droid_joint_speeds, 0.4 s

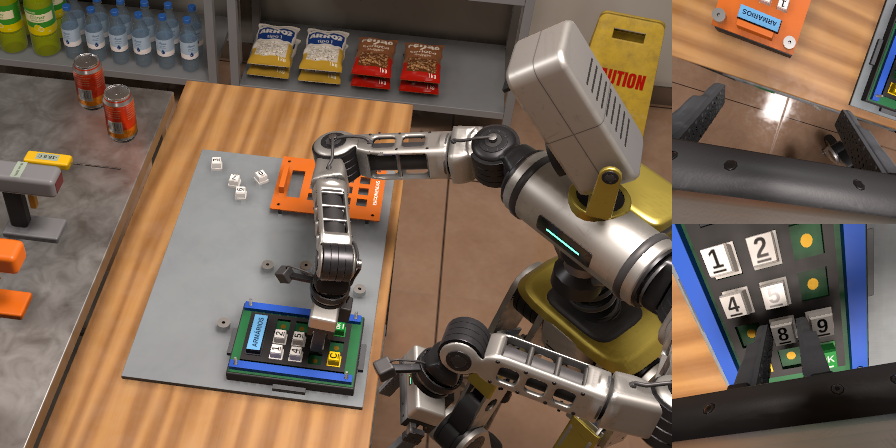R joints 70 51 -74 109 -108 96 100, 439 -235 56, 8 -9 -99, -71 -70 0, 25. L joints 108 30 -94 88 -83 72 -160, 540 64 234, 33 -27 -90, -64 -77 0, 110. Torso joints 413. Base. Camera 1146 654 1472, -45 -55 -70, -79 61 3

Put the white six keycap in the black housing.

[0.14, 0.13, 0.13, 0.06, 0.19, 0.17, -0.09, 0.77, 0.00, 0.00, 0.00, 0.00, 0.00, 0.00, 0.00, 0.00, 0.000, 0.000, 0.000, 0.000]
